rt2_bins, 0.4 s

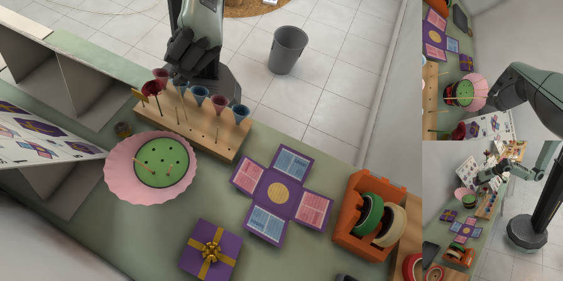R 629 76 1020, 35 -49 -80, 91 38 17, 0, tips 19 45 149, 22 64 150, 8 53 81, -13 50 72. Camera 944 165 1369, -46 -2 -89, -11 99 4

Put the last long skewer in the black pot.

0 170 87 154 150 130 115 255 128 128 128 128 128 128 128 128 128 128 128 128
